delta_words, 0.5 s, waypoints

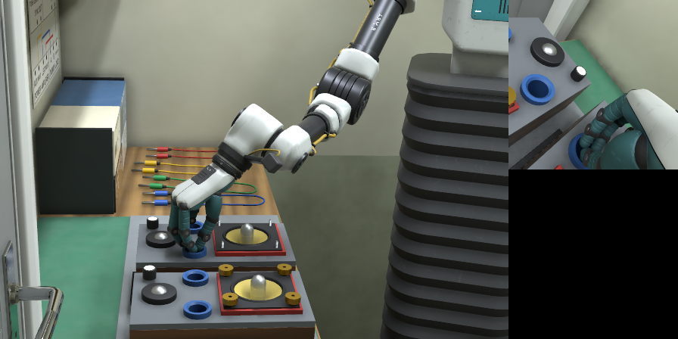R -80 574 1218, -6 100 -3, -89 -7 -46, 0, tips 15 40 124, 23 52 124, 6 52 122, -10 40 66, -21 39 59. Base. Camera 697, 1 34 94, 100 -4 0

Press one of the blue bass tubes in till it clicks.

R right 4 down 20 away 6 tipaway 1 tipright 1 open 21t500489501i502514503m500514506r500500499l500499500 B500500500
